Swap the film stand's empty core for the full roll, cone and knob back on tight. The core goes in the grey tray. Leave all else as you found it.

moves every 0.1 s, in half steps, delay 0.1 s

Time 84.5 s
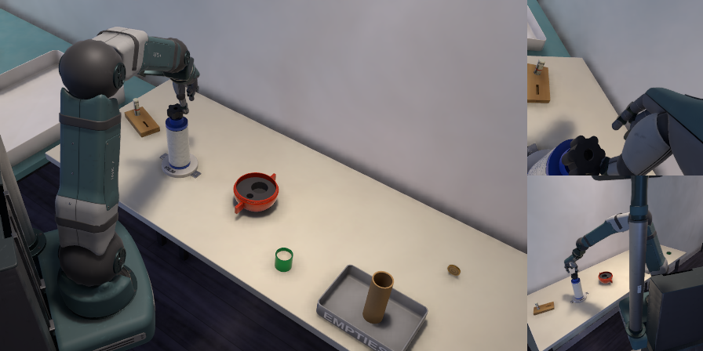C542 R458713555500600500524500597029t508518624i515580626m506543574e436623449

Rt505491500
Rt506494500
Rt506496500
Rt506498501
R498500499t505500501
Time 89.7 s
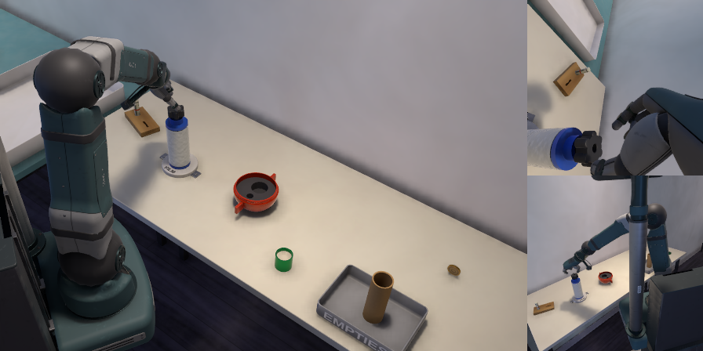C542 R451707551546585526458495591032t515514624i515580626m506543574e431620436

R500522496504482478500
R499524497504482478500
R499522497505484482500
R498512499502492490500
hold
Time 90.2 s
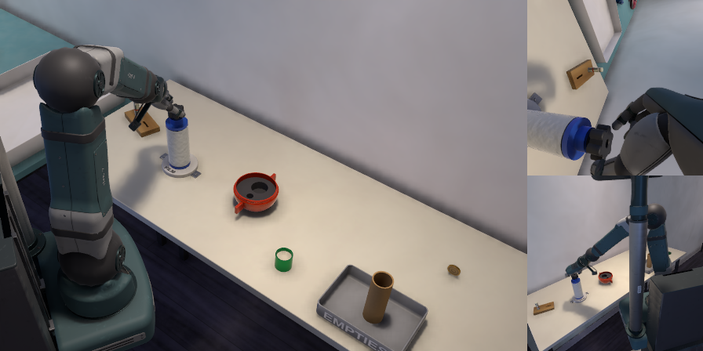C542 R452712550556574537444501583032t515514624i515580626m506543574e431620437

hold
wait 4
R498498499
hold
hold
hold
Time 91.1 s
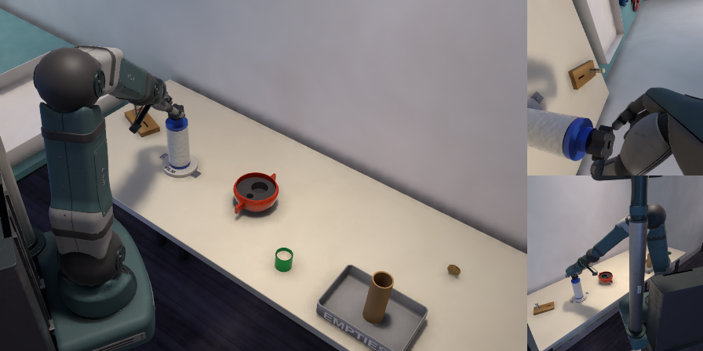C542 R451712550556574537444501583032t515514624i515580626m506543574e431620437

R501506498503500499500t500501500i500499500
R501510496t501508499i501492499m500500499
R501508496t500505500i500495500m500501500
Rt500504500i500495500
Rt500503500i500496500
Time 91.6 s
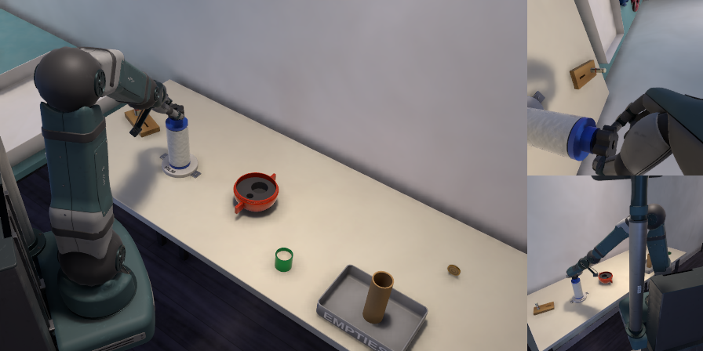C542 R452714550556574538444500583025t515519624i515574625m506544574e431620437

Rt500503500i500495500
Rt499500500i500495500
Rt500504499i500496499
Rt501516497i501485496m500500498
R500500500t503527493i503475492m500500497
Rt503526493
Rt504528491i504475491m500500497
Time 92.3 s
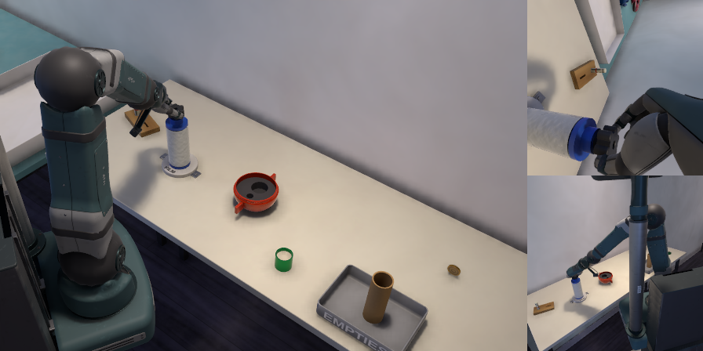C542 R451714550556574538444500583018t514522624i515567624m506544572e431620437

R502498501499504504500t505530490i504476491m500500497
R502498501497506507500m500500497
R502498501495508509500m500500497
R502498501495508509500
R504498501495506509500t506530490m501500497
